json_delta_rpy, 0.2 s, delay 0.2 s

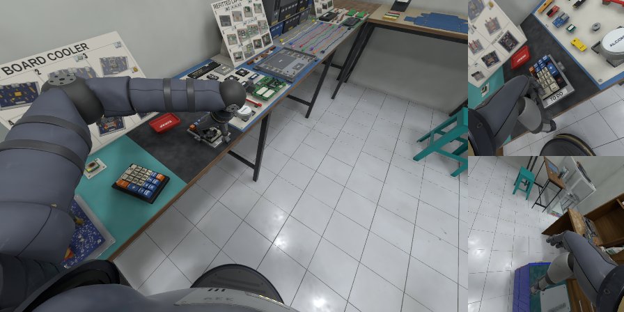R 109 -701 1007, 0 0 -100, 53 -85 0, 96, tips 15 -12 123, 21 106 124, 4 106 125, -13 107 122, -28 104 102. L 541 133 883, -8 -14 -99, -48 -86 16, 23, tips 17 -21 106, 17 -73 108, 6 -43 74, -10 -41 66, -21 -39 59. Base. Camera 124 12 1336, 61 10 -78, 16 -99 0

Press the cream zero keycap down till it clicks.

{"left": {"position": {"x": -0.4, "y": -1.2, "z": -9.4}}}
